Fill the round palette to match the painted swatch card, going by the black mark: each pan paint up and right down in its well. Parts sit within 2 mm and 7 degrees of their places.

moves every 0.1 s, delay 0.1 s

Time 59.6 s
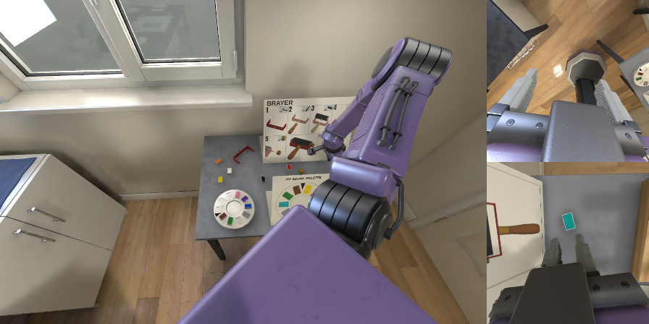C554 R610674370537592509525499403025e581546331 L377580254500600500574500567094e444505208 E458554

R518509503
R509505501
hold
hold
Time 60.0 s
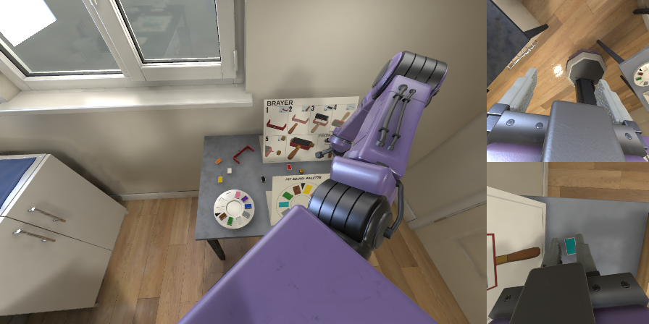C554 R619677372539592511530499404025e584551331 L377580254500600500574500567094e445505208 E458554

hold
R499507499501498500500
R498513498501497500500
R499517498500497500500
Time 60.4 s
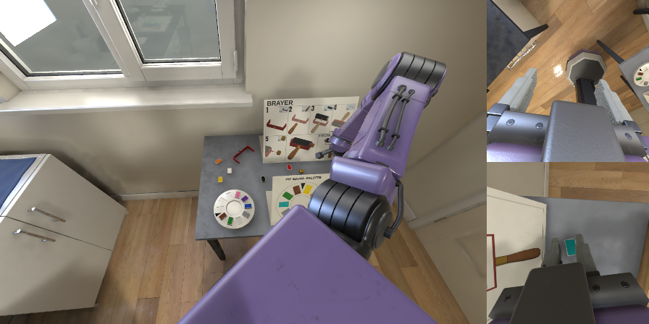C554 R619678372539591512531500405025e584552331 L377580254500600500574500567094e445505208 E458554

R499515499
hold
hold
R500500500
